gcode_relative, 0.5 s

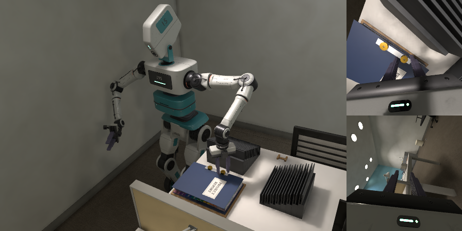R 523 -156 849, 80 60 0, 4 -5 -100, 40. L 273 551 822, 0 0 -100, -78 62 0, 42. Base. Camera 1268 1259 1891, -60 -63 -50, -68 73 -11

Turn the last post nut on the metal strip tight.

T2 G91 G1 X-2.1 Y-2.6 Z34.3
